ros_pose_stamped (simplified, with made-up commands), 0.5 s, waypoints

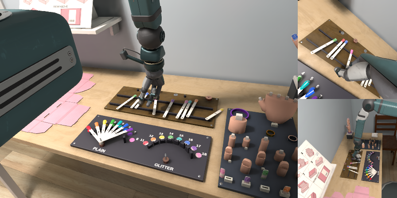R 478 -28 861, -55 8 -83, 82 -12 -56, 0, tips 51 45 118, 20 45 120, 5 40 64. Base. Camera -45 -256 1273, 76 33 -56, 34 -93 -9
pose: {position: {x: 0.4785, y: -0.0276, z: 0.8610}, orientation: {x: -0.724, y: -0.626, z: 0.189, w: 0.221}}
gripper: {position: 0.0000}
thumb: {thumb_x: 0.0506, thumb_y: 0.0451, thumb_z: 0.1177}
index: {index_x: 0.0204, index_y: 0.0453, index_z: 0.1196}
middle: {middle_x: 0.0051, middle_y: 0.0398, middle_z: 0.0640}
base: {forward: 0.0000, left: 0.0000, turn_left: 0.000}

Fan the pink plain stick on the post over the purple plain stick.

pose: {position: {x: 0.5266, y: -0.0476, z: 0.8384}, orientation: {x: -0.645, y: -0.710, z: 0.215, w: 0.183}}
thumb: {thumb_x: 0.0503, thumb_y: 0.0447, thumb_z: 0.1181}
index: {index_x: 0.0200, index_y: 0.0457, index_z: 0.1199}
middle: {middle_x: 0.0051, middle_y: 0.0399, middle_z: 0.0640}
base: {forward: 0.0002, left: 0.0000, turn_left: 0.001}
